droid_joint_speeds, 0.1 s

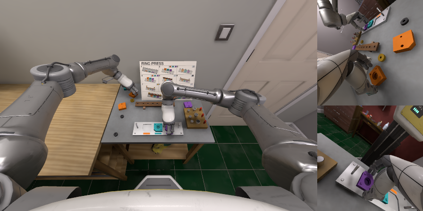R joints 60 34 -66 108 106 -98 -95, 449 -64 38, -1 1 -100, -100 0 1, 60, tips 12 13 134, 26 88 135, 7 89 136, -11 45 63. L joints 76 40 -84 49 139 -69 -121, 751 207 40, 29 -19 -94, 55 84 0, 61, tips 12 -12 134, 26 -90 135, 7 -89 135, -11 -44 71. Torso joints 713. Base. Head 0 50. Camera 134 1 607, 64 0 -77, 0 -100 0

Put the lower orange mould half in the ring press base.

[0.04, 0.03, 0.04, 0.04, 0.06, -0.03, 0.04, 0.41, 0.003, 0.014, -0.004, 0.000, 0.000, 0.000, 0.000, 0.000, 0.000, 0.000, 0.000, 0.016, 0.00, 0.00, 0.00, 0.00, 0.00, 0.00, 0.00, 0.41, 0.000, 0.000, 0.000, 0.000, 0.000, 0.000, 0.000, 0.000, 0.000, 0.000, 0.000, 0.000, 0.000, 0.000, 0.000, 0.00, 0.00, 0.00]
